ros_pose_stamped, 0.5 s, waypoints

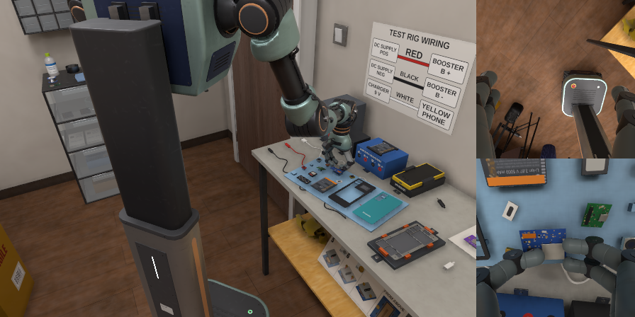R 486 -348 30, 0 0 -100, 46 89 0, 18, tips 0 -20 130, 12 15 131, -12 15 131. L 540 307 251, 0 0 -100, 0 -100 0, 126, tips 0 75 145, 12 -74 147, -12 -74 147. Base. Camera -626 -538 775, 74 41 -54, 45 -89 -6
right_pose: {position: {x: 0.4858, y: -0.3478, z: 0.0301}, orientation: {x: 0.235, y: 0.972, z: 0.000, w: 0.001}}
right_gripper: {position: 0.0176}
right_thumb: {thumb_x: 0.0000, thumb_y: -0.0200, thumb_z: 0.1302}
right_index: {index_x: 0.0115, index_y: 0.0148, index_z: 0.1308}
right_middle: {middle_x: -0.0115, middle_y: 0.0148, middle_z: 0.1308}
left_pose: {position: {x: 0.5396, y: 0.3075, z: 0.2510}, orientation: {x: 1.000, y: 0.000, z: -0.001, w: 0.000}}
left_gripper: {position: 0.1261}
left_thumb: {thumb_x: 0.0000, thumb_y: 0.0751, thumb_z: 0.1454}
left_index: {index_x: 0.0115, index_y: -0.0741, index_z: 0.1465}
left_middle: {middle_x: -0.0115, middle_y: -0.0741, middle_z: 0.1465}
base: {forward: 0.0000, left: 0.0000, turn_left: 0.000}

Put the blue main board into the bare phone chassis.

right_pose: {position: {x: 0.3708, y: -0.4907, z: 0.0491}, orientation: {x: 0.284, y: 0.959, z: 0.001, w: 0.002}}
right_gripper: {position: 0.0028}
right_thumb: {thumb_x: 0.0000, thumb_y: -0.0170, thumb_z: 0.1282}
right_index: {index_x: 0.0115, index_y: 0.0118, index_z: 0.1296}
right_middle: {middle_x: -0.0115, middle_y: 0.0118, middle_z: 0.1296}
left_pose: {position: {x: 0.5397, y: 0.3072, z: 0.2510}, orientation: {x: 1.000, y: 0.000, z: -0.001, w: 0.000}}
